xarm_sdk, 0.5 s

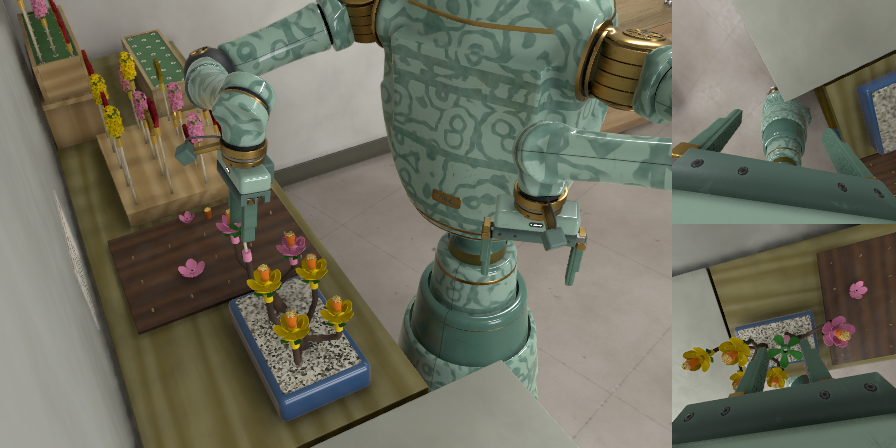R 484 -179 292, 15 -7 -99, -43 -90 0, 43. L 294 222 261, 0 0 -100, 41 -91 0, 110. Base. Camera 1011 473 949, -59 -51 -63, -62 79 -6
right.set_servo_cartesian([483.7, -179.2, 292.4, -179.9, -9.8, -25.4])
right.set_gripper_position(336)
left.set_servo_cartesian([294.3, 221.6, 261.3, -179.7, 0.0, 24.2])
left.set_gripper_position(850)
base.move(0.0, 0.0, 0.0)

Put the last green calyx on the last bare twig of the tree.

right.set_servo_cartesian([483.7, -179.4, 268.3, -179.9, -9.8, -25.5])
right.set_gripper_position(316)
